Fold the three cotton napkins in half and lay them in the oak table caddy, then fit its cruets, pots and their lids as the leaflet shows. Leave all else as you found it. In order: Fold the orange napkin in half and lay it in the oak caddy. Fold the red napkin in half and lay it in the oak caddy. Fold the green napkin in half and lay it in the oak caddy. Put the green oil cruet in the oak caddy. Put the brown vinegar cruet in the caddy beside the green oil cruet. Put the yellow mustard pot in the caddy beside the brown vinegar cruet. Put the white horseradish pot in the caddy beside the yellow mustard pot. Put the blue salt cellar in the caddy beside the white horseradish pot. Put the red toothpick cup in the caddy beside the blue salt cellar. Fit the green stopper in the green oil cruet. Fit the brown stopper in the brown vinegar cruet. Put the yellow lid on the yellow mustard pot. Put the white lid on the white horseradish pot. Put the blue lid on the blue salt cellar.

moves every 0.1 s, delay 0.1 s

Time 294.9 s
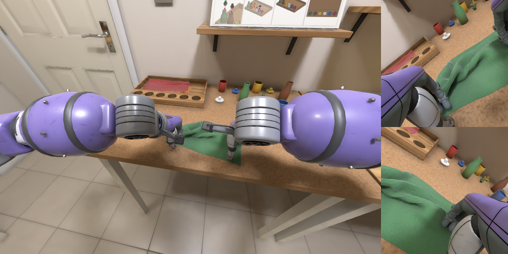C542 R531587318500600500534500594052t515513624i521581626m504581626r487581621e595535273 L485587325502600506471507405012t515467625i521439625m504439625r487439621e402546288 E508542

R500501500
R500502500
R500503500
R500504500
R500503500
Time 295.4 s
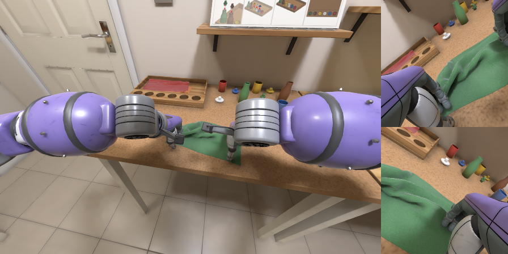C542 R531588318500600500534500594052t515513624i521581626m504581626r487581621e595536273 L485587325502600506471507405012t515467625i521439625m504439625r487439621e402546288 E508542

R500502500
R500502500500501500500
hold
hold
hold
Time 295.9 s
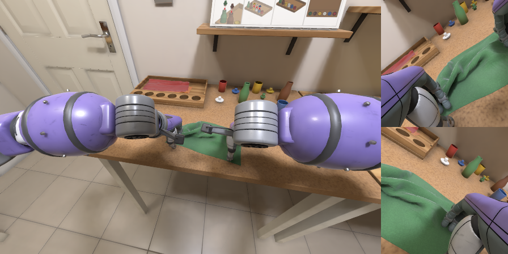C542 R531588319500600500535500594052t515513624i521580626m504580625r487581621e595536273 L485587325502600506471507405012t515467625i521439625m504439625r487439621e402546288 E508542

Rm501500500 L501500501
L501500503
Ri500500499 L501500505
L502500507
Rt501500500 L503500507
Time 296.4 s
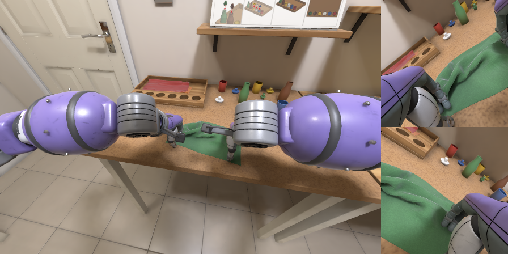C542 R531588319500600500535500594052t515513624i521580625m504580625r487581621e595536273 L486587326502600506471506404012t515467625i521439625m504439625r487439621e403546288 E508542

L503500508
Ri500500501 L502500508
Rt501501500 L502500507
L501500505
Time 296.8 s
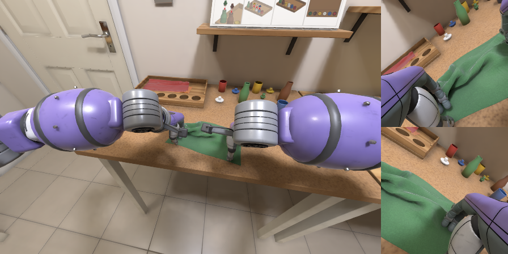C542 R531588319500600500535500594053t515513624i521581625m504580625r487581621e595536273 L487587329502600506471506404012t515467625i521439625m504439625r487439621e404546289 E508542

Rm499500500 L501500503
L501501502
hold
hold
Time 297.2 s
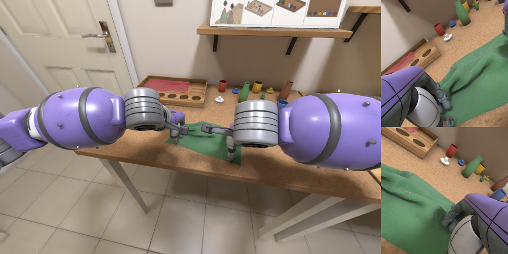C542 R531588319500600500535500594052t515513624i521580626m504580625r487581621e595536273 L487587331502600506471507405012t515467625i521439625m504439625r487439621e405547290 E508542

hold
Ri500500499m500501500
L500501501
Rt502501500 L500502501
L500503500
L500503500
Ri500500501m501500501
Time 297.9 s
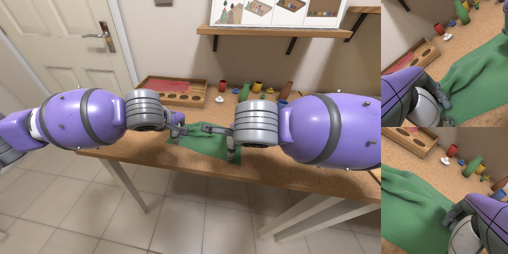C542 R531588318500600500534500594052t515513624i521580625m504581625r487581621e595536273 L487587331502600506471507405012t515467625i521439625m504439625r487439621e405547289 E508542

hold
hold
L500501502t500504500i500497500m500497500r500497500
L500501503i500498500
L501501504t500507499i500495500m500495500r500494500
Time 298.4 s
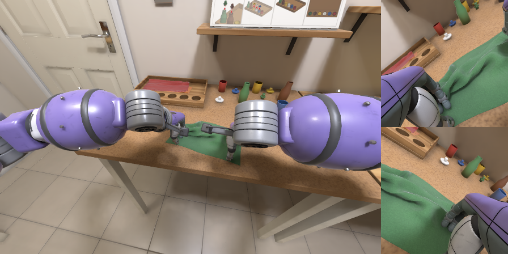C542 R531588319500600500535500594052t516514624i521580626m504580625r487581621e595536273 L487588331502600506471506405013t515468625i521439625m504439625r487439621e405547290 E508542

Rt500500501 L501501503t500504499i500498500m500498500r500498500
Rm500501500 L501501503t500508499i500494500m500495500r500495500
L501501503t500506500i500497500m500497500r500497500
L501501504t500509500i500494500m500494500r500494500
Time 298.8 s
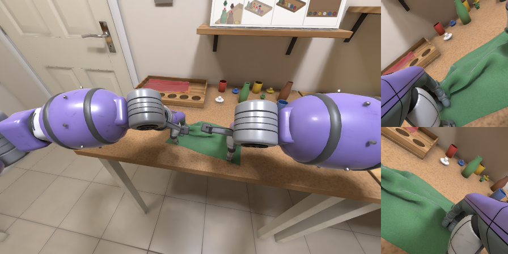C542 R531588319500600500535500594052t516514625i521580626m504580626r487581621e595536273 L488588332502600506471506404024t515473623i521435625m504434625r487434621e405547290 E508542

Rt500500499 L501501503499500500500t500508501
L501501503t500510501i500494500m500494500r500494500
Rm499500500 L501501503
Rt499499500 L501501503t500511500i500494500m500495500r500495500
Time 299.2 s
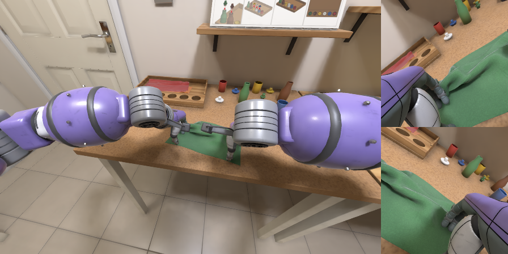C542 R531588319500600500535500594052t515514624i521580626m504581625r487581621e595536273 L488588334502600505471506404037t515480624i521428625m504428625r487428621e406547290 E508542

L501501503t500508500i500497500
L501501503t500510500i500495500m500495500r500495500
L501501503
Ri500500499 L501501503t500509500i500494500m500495500r500495500
